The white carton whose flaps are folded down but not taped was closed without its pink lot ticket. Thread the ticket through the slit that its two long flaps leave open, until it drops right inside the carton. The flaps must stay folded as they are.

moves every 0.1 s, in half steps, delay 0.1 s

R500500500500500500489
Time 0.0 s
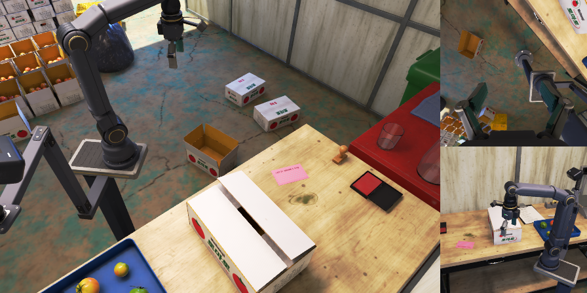C546 R464633482500600500490500401096e406594439

R510508495500498500500
R522522488500496500500
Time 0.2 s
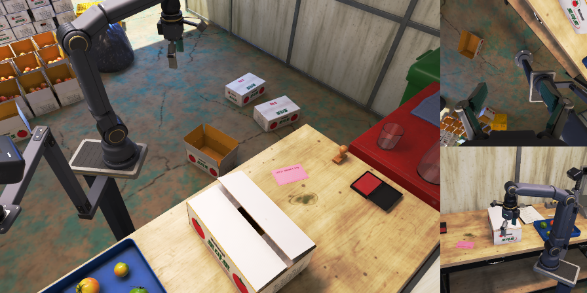C546 R465633482500600500490500400096e406594439

R540538479500494500500
R552550472500492500500
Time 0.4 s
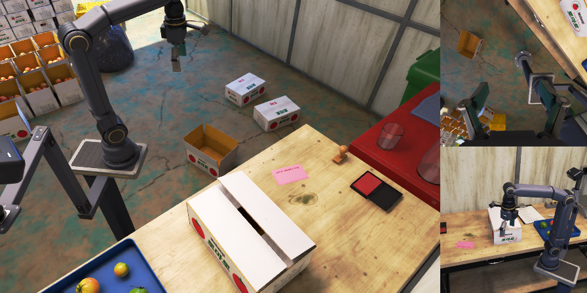C546 R467635481500600500491500400091e407594439

R562558467500492500500
R569562462500490500500
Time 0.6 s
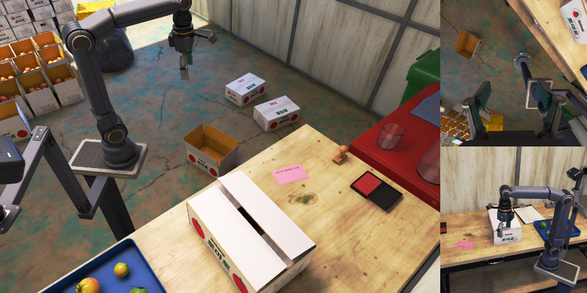C546 R474642477499600500495500400085e409593440

R573564461499490499500
R573566458500490497500
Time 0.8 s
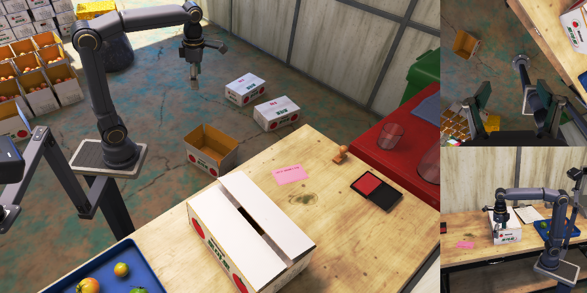C546 R482649473499600500499500400085e413594442

R573566458501490499500
R574564459500490500500
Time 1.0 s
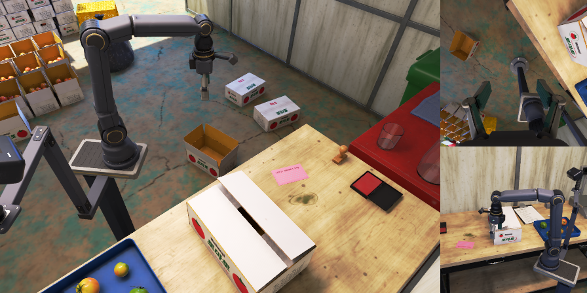C546 R490656468499600500503500400085e418594444

R574564459499488499500
R574564459500488497500
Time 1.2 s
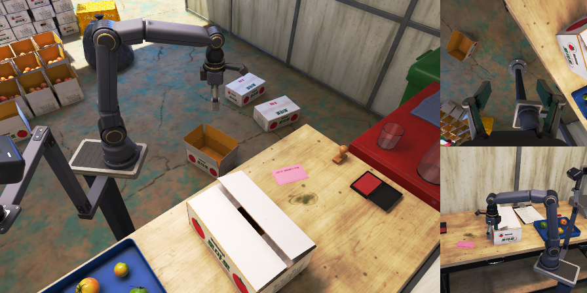C546 R498664464499600500507500400085e425595447

R574564459500490497500
R574564459500490497500
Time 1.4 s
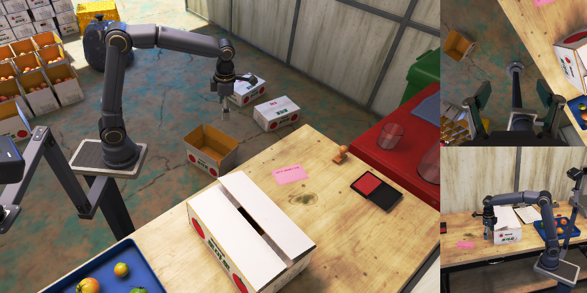C546 R506671459499600500511500401085e433597448

R574564459499490499500
R574566459499490499500
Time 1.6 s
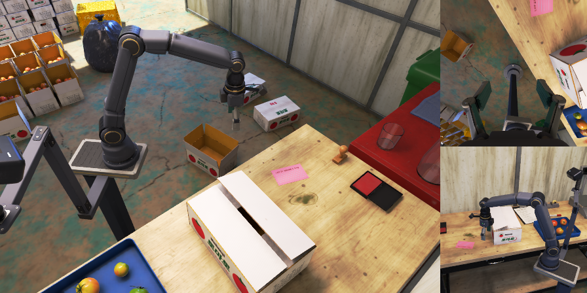C546 R514678455499600500515500401085e441600449

R574568462500488497500
R573568464501488499500
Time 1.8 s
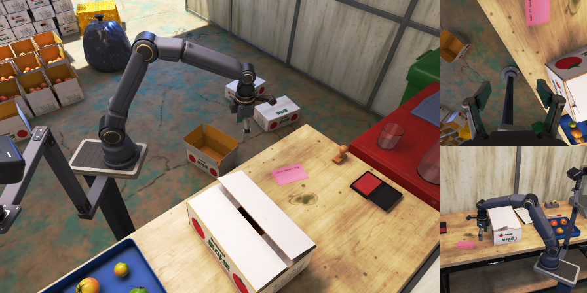C546 R522685450499600500519500402085e450605449

R572568465501490499500
R572570465500490497500
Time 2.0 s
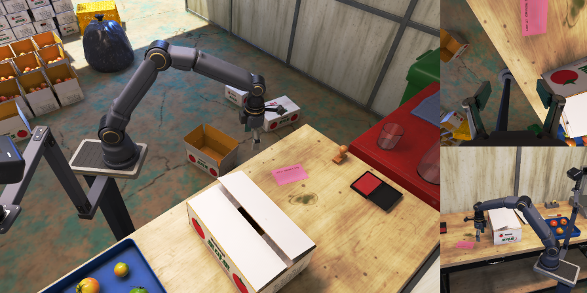C546 R530693446499600500523500403085e458610448

R573572469499490499500
R571574472499490499500
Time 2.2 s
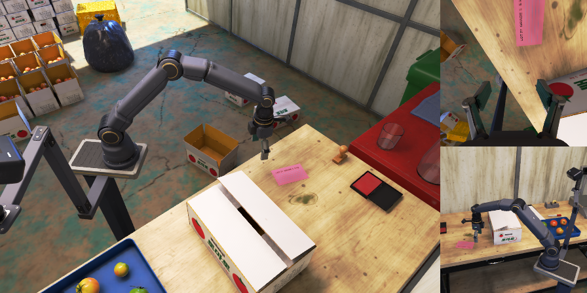C546 R536699443499600500526500403085e466617447

R567574477500492497500
R563570481
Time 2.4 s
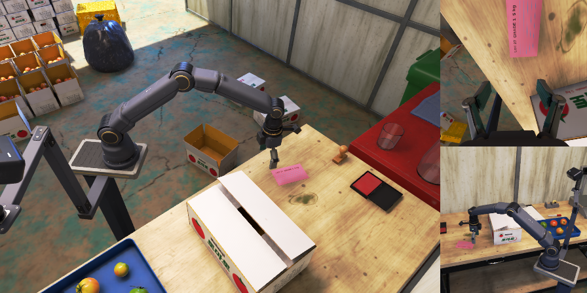C546 R546709439499600499531500405085e474626445

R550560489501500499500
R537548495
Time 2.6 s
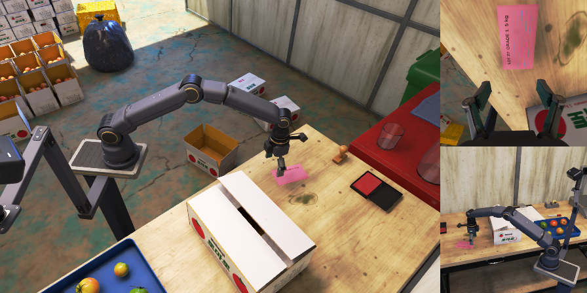C546 R552717437499600500532500405085e480635443

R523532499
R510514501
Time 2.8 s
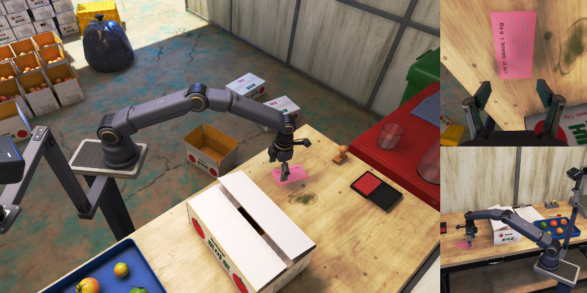C546 R555721436499600500531500405085e484642442

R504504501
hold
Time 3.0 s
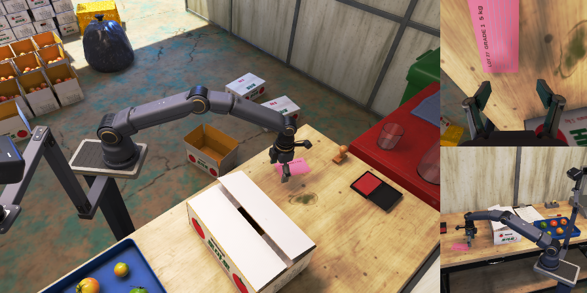C546 R556722436500600500531500405085e485644442

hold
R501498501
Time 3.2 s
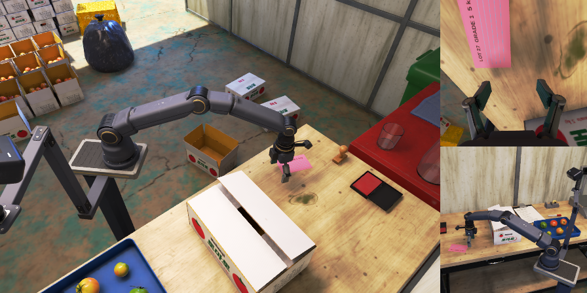C546 R556723436500600500531500405085e485644442

R503498508500506500500
R504498517500512500500
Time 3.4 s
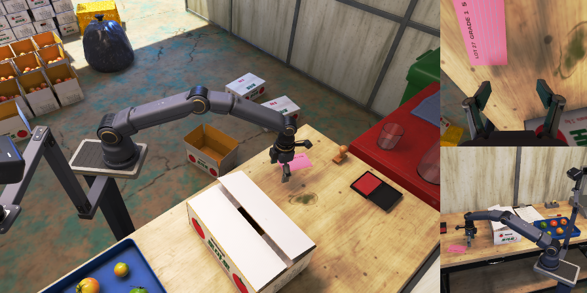C546 R556722436500600500531500405085e485644442

R507498525500516500500
R510498531500520500500
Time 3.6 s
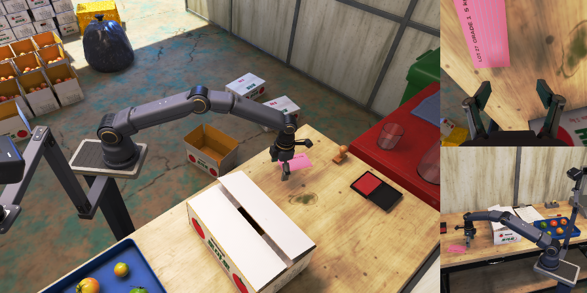C546 R557722439500600500525500403085e485645443

R510500533500524500500
R510502533500522500500
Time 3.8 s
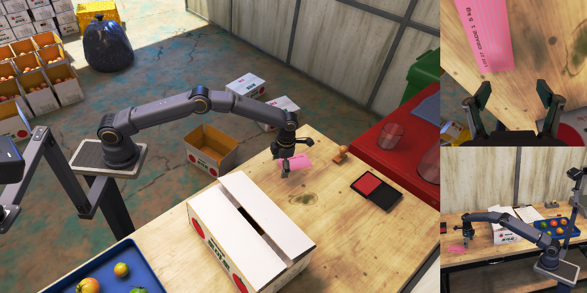C546 R558722442500600500517500402085e486646445

R510504528500518500500
R508504524500512500500
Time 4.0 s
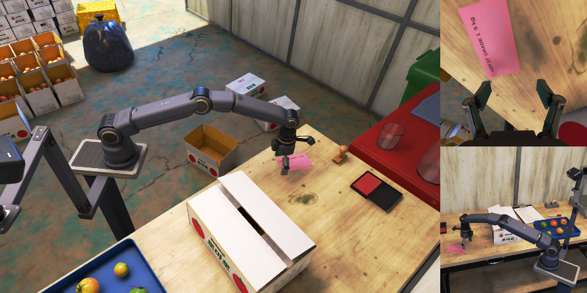C546 R559722446500600500509500400085e486648447

R505502515
R502502507
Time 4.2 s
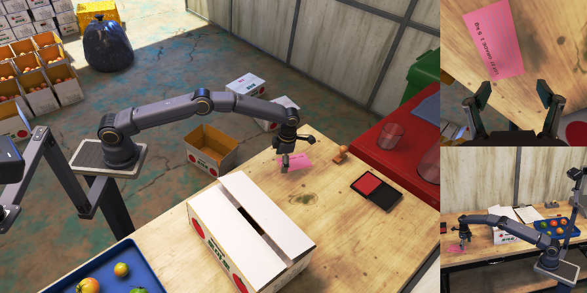C546 R560723448500600500505500400085e487651448

hold
hold
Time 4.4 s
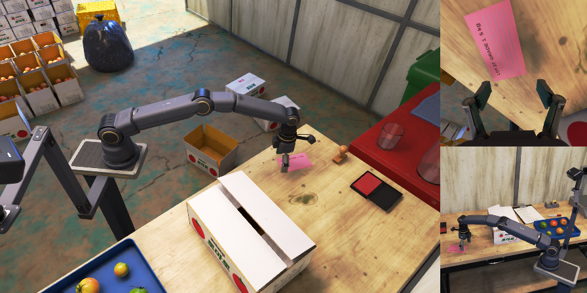C546 R560723449500600500505500400085e487651448

hold
R504498504500494500500
R507496507500486500500
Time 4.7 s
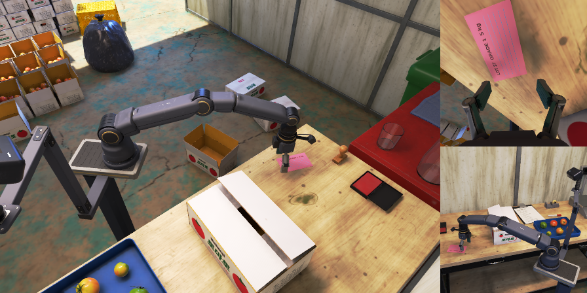C546 R560723449500600500506500400085e487651448

R510498509500478500500
R512500511500474500500
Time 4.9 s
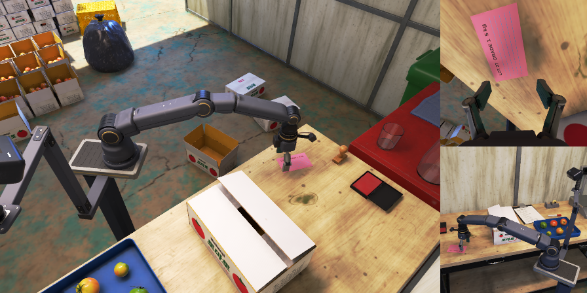C546 R561722450500600500513500401085e487653448

R512502511500476500500
R509502508500482500500
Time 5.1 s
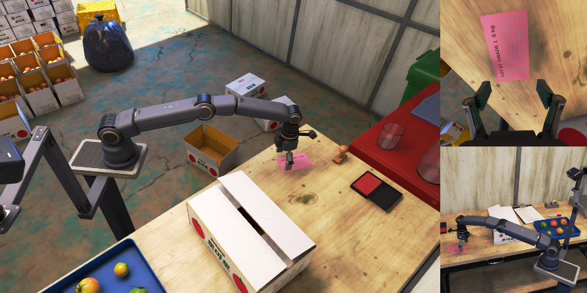C546 R563722451500600500523500403085e488656448

R506504505500490500500
hold
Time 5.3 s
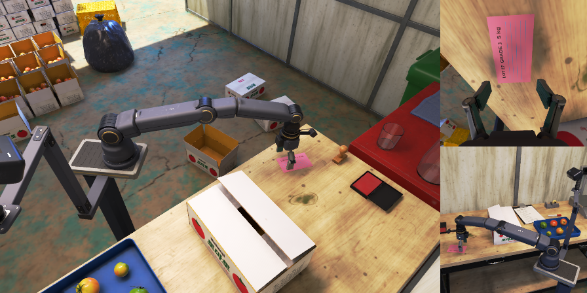C546 R563722452500600500528500404085e489660448

R501502501
hold
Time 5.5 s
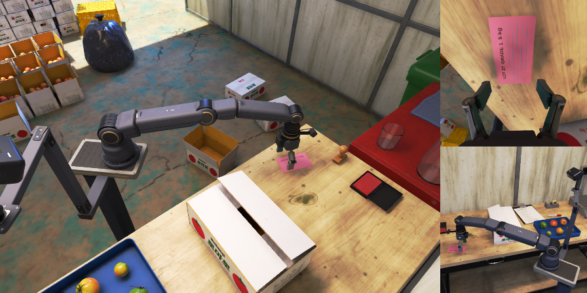C546 R564723452500600500529500404085e489661448

hold
hold
R501510499
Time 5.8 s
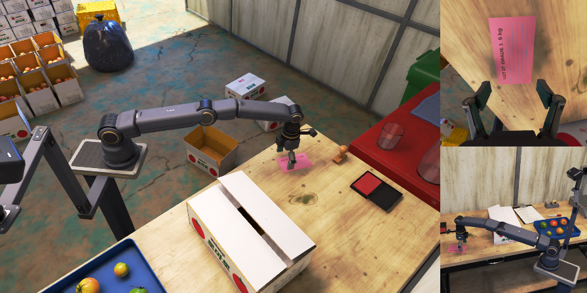C546 R564723452500600500529500404085e489662448

R501522499
R500532500
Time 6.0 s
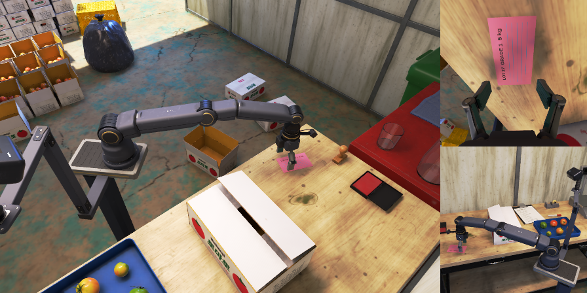C546 R564724452500600500529500404085e489662448

R500534500
R500526500
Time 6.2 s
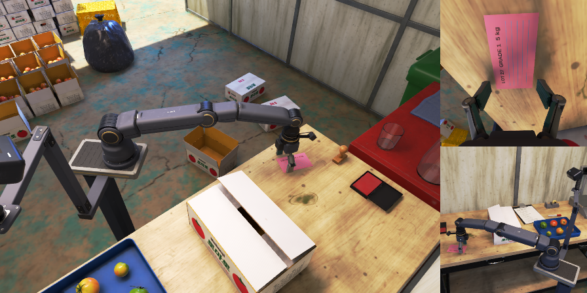C546 R564728452500600500529500404085e490664448

R500518500
R500510500
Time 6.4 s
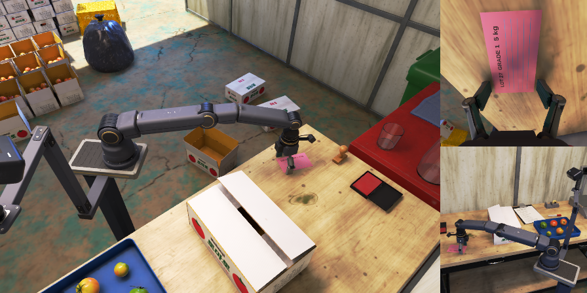C546 R564731452500600500529500404085e490665448

hold
R500504500500500500497
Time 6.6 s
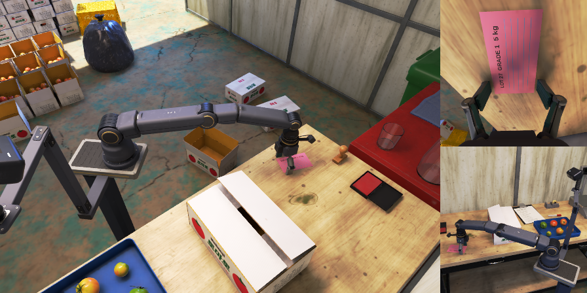C546 R564731452500600500529500404086e490665448

hold
hold
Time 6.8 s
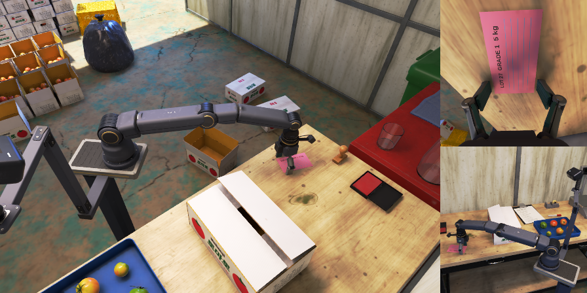C546 R564731452500600500529500404085e490665448

R500506500500500500496
R500506500500500500508
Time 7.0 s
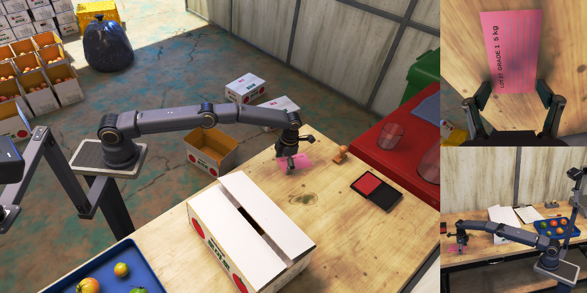C546 R564731452500600500529500404085e490665448

hold
hold
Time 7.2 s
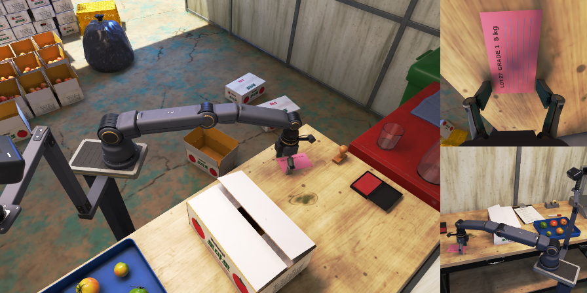C546 R564731452500600500529500404083e490665448

R500506500500500500490
hold
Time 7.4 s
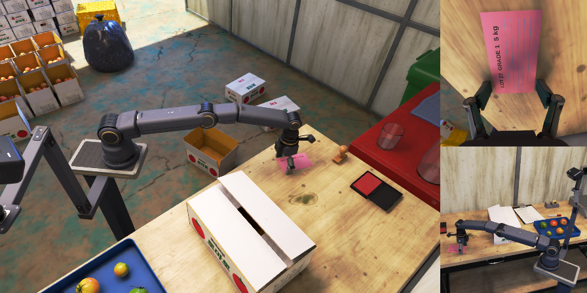C546 R564731452500600500529500404084e490665448

R500506500
hold
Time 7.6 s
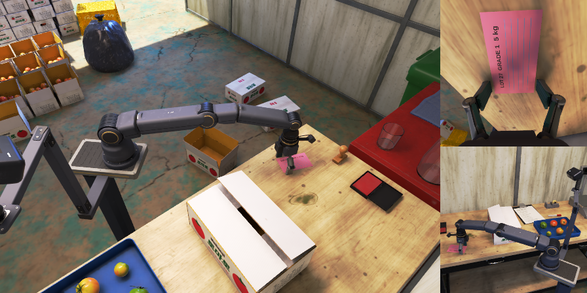C546 R564731452500600500529500404084e490665448

hold
hold
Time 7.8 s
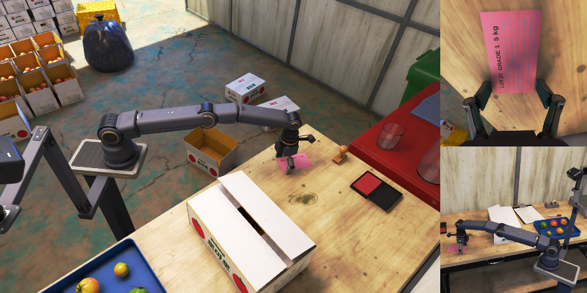C546 R564731452500600500529500404083e490665448

hold
hold
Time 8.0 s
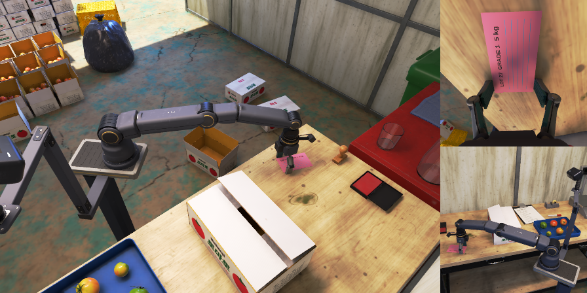C546 R564730452500600500529500404076e490665448

hold
R500504497500500500496
R500494497
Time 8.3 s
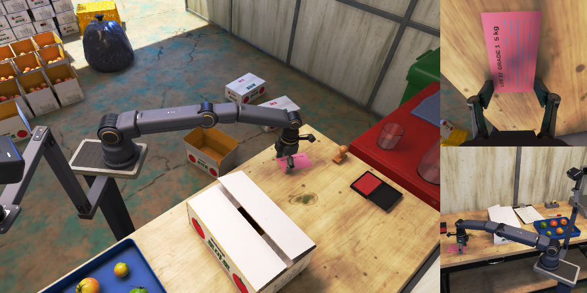C546 R564730452500600500529500404076e490665448

R499474499
R500456500
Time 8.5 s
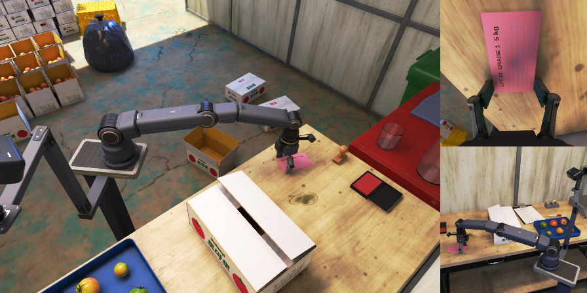C546 R564729452500600500529500404076e490664448

R500450500
R500452500
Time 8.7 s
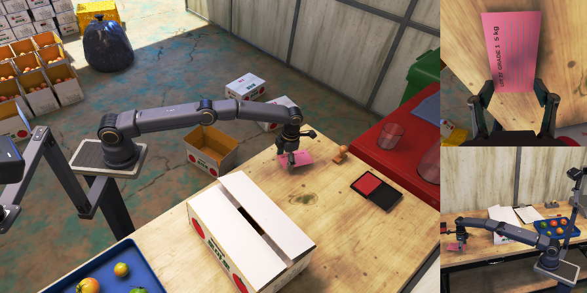C546 R564724452500600500529500404075e489662448

R500462500
R500478500
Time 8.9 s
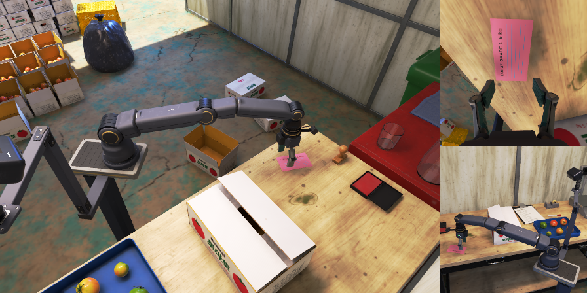C546 R564718452500600500529500404072e489660448

R500490500
hold
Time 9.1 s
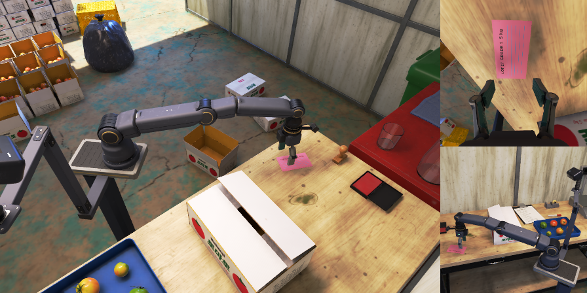C546 R564717452500600500529500404072e489661448

hold
R500512503500504500512
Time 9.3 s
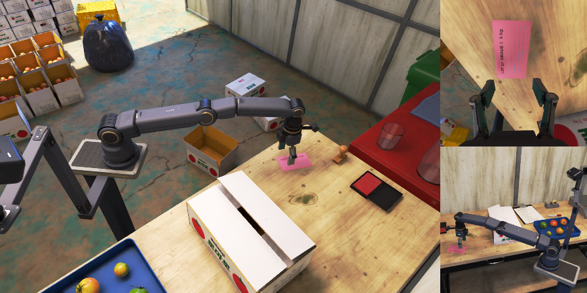C546 R564716452500600500529500404072e489661447

R497522506500506500500
R499526507500508500500
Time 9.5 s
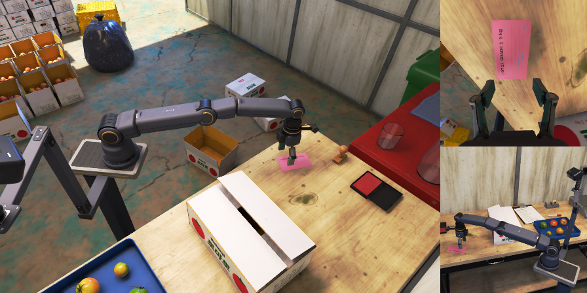C546 R564717452500600500528500404072e489661448

R500524506500508500500
R500518503
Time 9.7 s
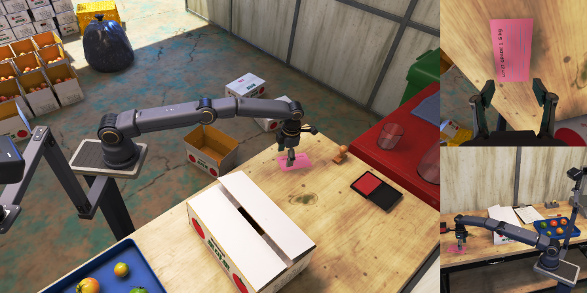C546 R564721453500600500524500403074e489661448

R499508501
hold
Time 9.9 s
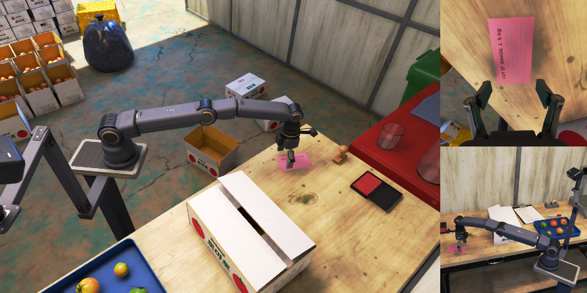C546 R564723453500600500523500403084e489662449

hold
R499510499
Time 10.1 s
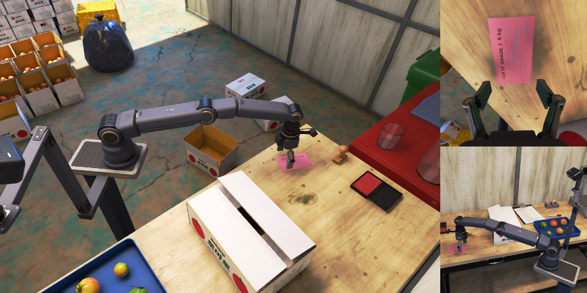C546 R564723453500600500523500403084e489661449

R497522497
R497530500
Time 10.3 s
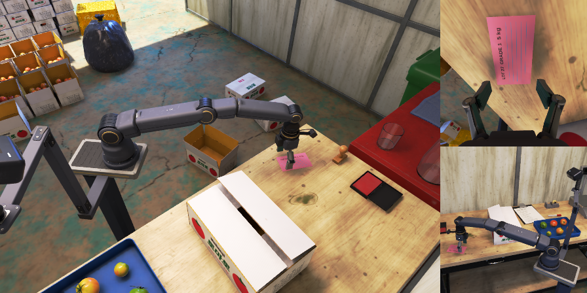C546 R563724453500600500523500403084e489661449

R497534500
R500528500
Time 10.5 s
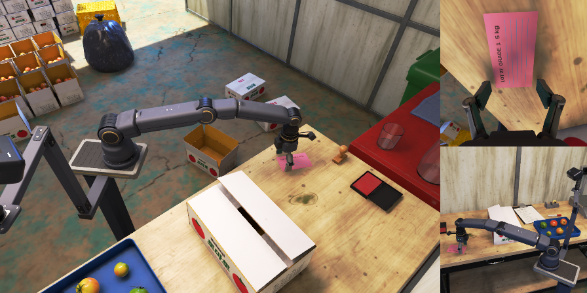C546 R563727453500600500523500403084e489661449

R500518500
R500510500
